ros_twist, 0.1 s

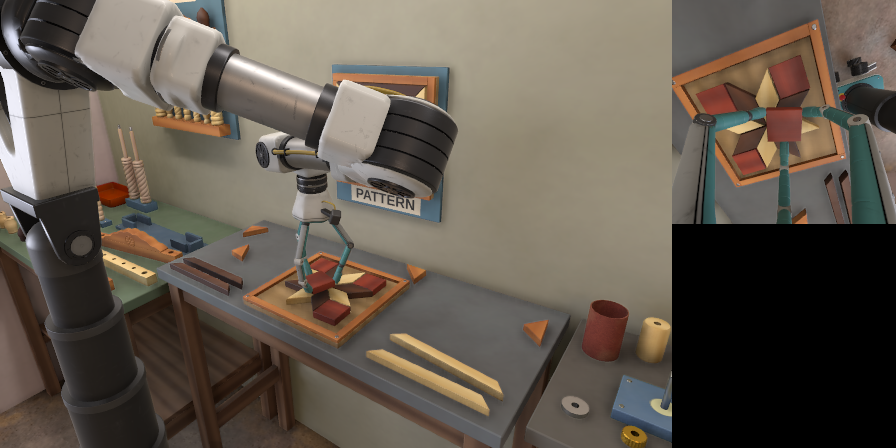R 388 -208 63, 0 0 -100, -66 75 0, 59, tips 0 -36 199, 32 18 199, -31 18 199. Base. Camera -253 -787 563, 71 58 -40, 62 -78 -4

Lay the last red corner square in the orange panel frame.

twist: {linear: {x: -0.062, y: 0.142, z: -0.025}, angular: {x: 0.08, y: -0.03, z: 0.62}}
gripper: {position: 0.045}
thumb: {thumb_x: 0.000, thumb_y: 0.000, thumb_z: 0.000}
index: {index_x: 0.000, index_y: 0.000, index_z: 0.000}
middle: {middle_x: 0.000, middle_y: 0.000, middle_z: 0.000}
cmd_vel: {linear: {x: 0.000, y: 0.000}, angular: {z: 0.00}}
